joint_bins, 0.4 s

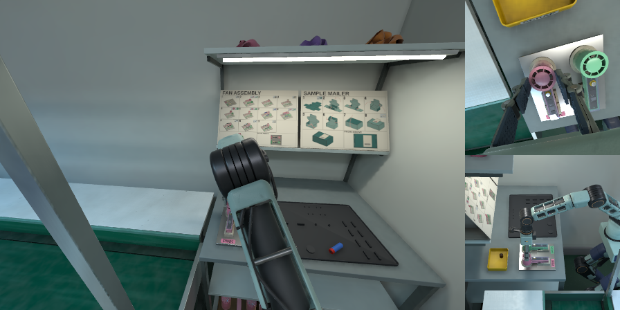R joints -30 40 -30 75 20 70 6, 599 118 94, 0 0 -100, -13 -99 0, 50. Torso joints 235. Camera 13 133 605, 91 -3 -42, -3 -100 0

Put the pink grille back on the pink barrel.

128 129 128 128 128 127 128 73 128
